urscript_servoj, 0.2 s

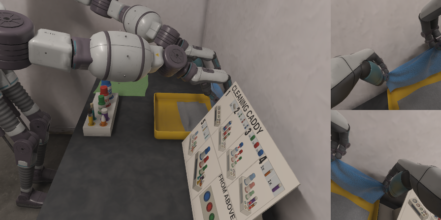R joints 81 46 -76 68 31 -28 53, 975 -390 156, 41 0 -91, 91 -2 41, 0, tips 22 52 151, 28 70 154, 6 57 150. L joints 84 -2 -80 51 9 -54 75, 973 -187 154, 40 -1 -92, -92 1 -40, 0, tips 23 -58 151, 29 -77 153, 6 -66 154. Torso joints 528. Base. Camera 716 -1167 611, 6 84 -54, 100 -4 6
servoj([1.4094, 0.8078, -1.3283, 1.1927, 0.5397, -0.4839, 0.9292]) # right
rq_move(255) # right
set_thumb([0.022, 0.052, 0.151]) # right
set_index([0.028, 0.070, 0.154]) # right
set_middle([0.006, 0.057, 0.150]) # right
servoj([1.4653, -0.0330, -1.4003, 0.8841, 0.1574, -0.9357, 1.3041]) # left
rq_move(255) # left
set_thumb([0.023, -0.058, 0.151]) # left
set_index([0.029, -0.077, 0.153]) # left
set_middle([0.006, -0.066, 0.154]) # left
set_torso([0.528])
set_base([0.000, 0.000, 0.0000])

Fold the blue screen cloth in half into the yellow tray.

servoj([1.3793, 0.8175, -1.3186, 1.2121, 0.5084, -0.4801, 0.9552]) # right
set_thumb([0.025, 0.076, 0.141]) # right
set_index([0.029, 0.051, 0.146]) # right
set_middle([0.007, 0.056, 0.149]) # right
servoj([1.4557, -0.0213, -1.4288, 0.9074, 0.1581, -0.9424, 1.3348]) # left
set_thumb([0.026, -0.082, 0.139]) # left
set_index([0.029, -0.064, 0.149]) # left
set_middle([0.007, -0.057, 0.149]) # left
set_base([0.000, 0.000, -0.0001])
